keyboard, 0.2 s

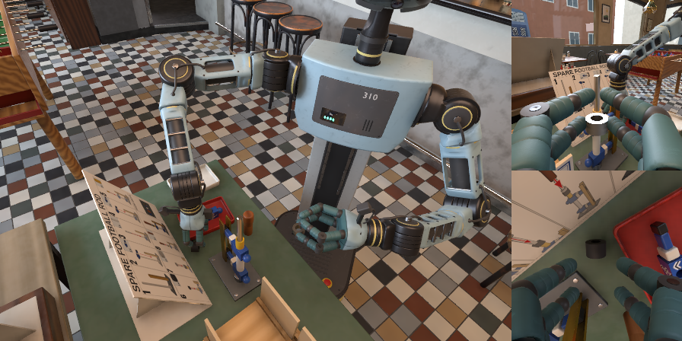R -149 765 495, 3 100 1, 3 -1 100, 40, tips 18 -28 131, 19 28 131, -19 28 131, -19 -28 131. L 122 544 383, -99 0 12, 12 0 99, 4, tips 19 11 129, 19 -9 128, -19 -18 131, -19 19 131. Base. Camera 847, 2 70 71, 100 -3 0

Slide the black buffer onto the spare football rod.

R> f2 L> x1
